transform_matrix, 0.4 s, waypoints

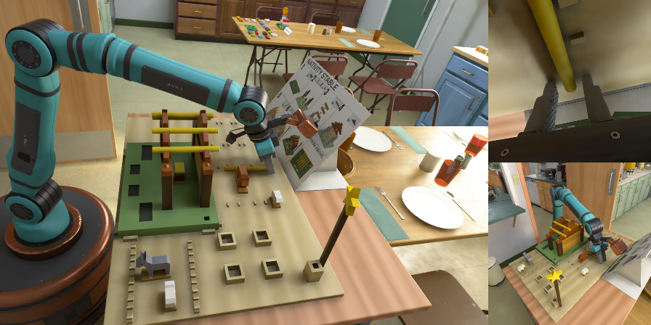R 865 -35 949, 39 9 -91, -21 98 1, 30. Base. Camera 735 -804 1530, 5 80 -60, 99 4 14
matrix: -0.895 -0.209 0.394 0.865 -0.189 0.978 0.089 -0.035 -0.404 0.005 -0.915 0.949; gripper: 0.030
base: 0.000 0.000 0.000

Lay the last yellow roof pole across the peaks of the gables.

matrix: -0.892 -0.209 0.401 0.865 -0.189 0.978 0.088 -0.035 -0.411 0.003 -0.912 0.948; gripper: 0.000
